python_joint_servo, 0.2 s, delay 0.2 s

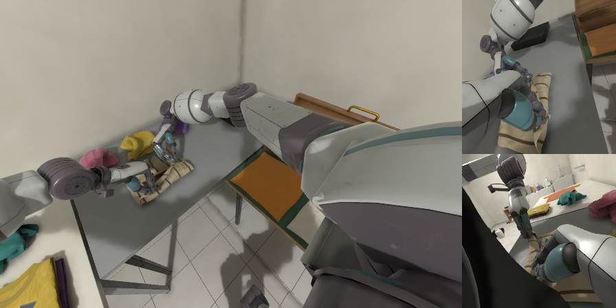R joints 100 29 -100 46 146 -100 -56, 706 -196 858, -80 6 -59, 7 100 1, 0, tips 22 54 153, 31 65 155, 4 61 155. L joints 117 36 -113 110 81 -32 17, 621 -45 873, -13 -6 -99, -47 88 1, 0, tips 22 -49 154, 30 -62 155, 7 -59 154. Torso joints 454. Base. Head -45 48. Camera 185 -56 1409, 47 -47 -74, -71 -71 0
right.servo_j([1.751, 0.509, -1.737, 0.799, 2.553, -1.749, -0.971])
right.gripper.move(0.000)
right.move_thumb(0.022, 0.054, 0.153)
right.move_index(0.031, 0.065, 0.155)
right.move_middle(0.004, 0.061, 0.155)
left.servo_j([2.045, 0.635, -1.966, 1.924, 1.413, -0.554, 0.305])
left.gripper.move(0.000)
left.move_thumb(0.022, -0.049, 0.154)
left.move_index(0.030, -0.062, 0.155)
left.move_middle(0.007, -0.059, 0.154)
torso.move(0.454)
base.move(0.000, 0.000, 0.000)
head.move(-0.784, 0.839)

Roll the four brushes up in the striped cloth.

right.servo_j([1.760, 0.529, -1.732, 0.849, 2.544, -1.716, -0.963])
right.gripper.move(0.001)
right.move_thumb(0.024, 0.077, 0.144)
right.move_index(0.028, 0.049, 0.148)
right.move_middle(0.006, 0.053, 0.150)
left.servo_j([1.958, 0.641, -1.835, 1.757, 1.919, -0.696, -0.225])
left.move_thumb(0.026, -0.085, 0.137)
left.move_index(0.028, -0.037, 0.143)
left.move_middle(0.007, -0.049, 0.148)
